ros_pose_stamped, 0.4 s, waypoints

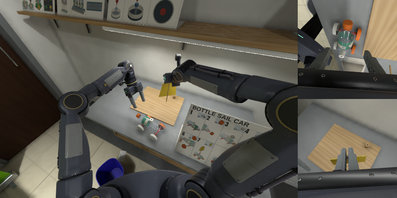R 570 -199 283, 70 2 -72, 4 -100 0, 4. L 519 -8 168, -43 -26 -87, 74 -65 -17, 76. Base. Camera 54 -11 679, 69 -9 -72, -12 -99 0
right_pose: {position: {x: 0.5700, y: -0.1991, z: 0.2831}, orientation: {x: -0.926, y: -0.018, z: -0.377, w: 0.005}}
right_gripper: {position: 0.0043}
left_pose: {position: {x: 0.5192, y: -0.0084, z: 0.1685}, orientation: {x: 0.872, y: 0.416, z: -0.258, w: 0.023}}
left_gripper: {position: 0.0761}
base: {forward: 0.0000, left: 0.0000, turn_left: 0.000}

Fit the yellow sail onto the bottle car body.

right_pose: {position: {x: 0.4875, y: -0.1227, z: 0.3014}, orientation: {x: -0.899, y: -0.224, z: -0.366, w: 0.088}}
right_gripper: {position: 0.0000}
left_pose: {position: {x: 0.5191, y: -0.0083, z: 0.1686}, orientation: {x: 0.872, y: 0.416, z: -0.258, w: 0.023}}
base: {forward: 0.0001, left: 0.0000, turn_left: 0.000}
